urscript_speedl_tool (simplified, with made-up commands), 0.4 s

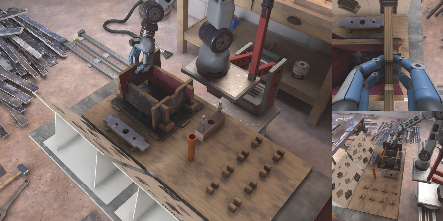R -140 922 1123, -28 91 -29, -73 -1 68, 8, tips 18 -10 146, 18 14 146, -18 13 146, -18 -11 146. Camera 1984, -2 73 69, 100 2 0

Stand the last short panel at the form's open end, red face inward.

speedl(in_tool([-0.040, -0.001, 0.091, 0.00, 0.00, 0.00]), a=5)
rq_move(255)
set_thumb([0.000, 0.000, 0.000])
set_index([0.000, 0.000, 0.000])
set_middle([0.000, 0.000, 0.000])
set_ring([0.000, 0.000, 0.000])
